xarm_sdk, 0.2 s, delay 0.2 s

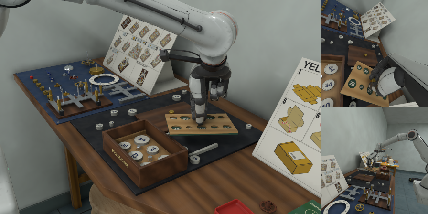R 689 -81 105, -2 -6 -100, 56 83 -6, 7, tips 21 52 176, 34 78 178, 9 82 178, -14 61 80, -31 59 73. Base. Camera 178 -754 555, 44 78 -45, 87 -49 1
arm.set_servo_cartesian([688.9, -81.1, 105.0, -176.4, 1.2, 146.1])
arm.set_gripper_position(41)
arm.move_thumb(21.4, 51.7, 176.3)
arm.move_index(33.6, 77.5, 177.6)
arm.move_middle(8.7, 81.5, 178.4)
arm.move_ring(-14.2, 60.8, 79.6)
arm.move_little(-31.0, 59.0, 72.5)
base.move(0.0, 0.0, 0.0)

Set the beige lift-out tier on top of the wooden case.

arm.set_servo_cartesian([642.9, -77.3, 114.7, -178.3, 0.9, 132.2])
arm.set_gripper_position(0)
arm.move_thumb(21.5, 63.3, 172.9)
arm.move_index(32.4, 73.1, 176.1)
arm.move_middle(8.5, 74.7, 175.3)
arm.move_ring(-14.4, 60.8, 79.8)
arm.move_little(-30.3, 58.9, 72.5)
base.move(-0.2, -0.1, 0.0)
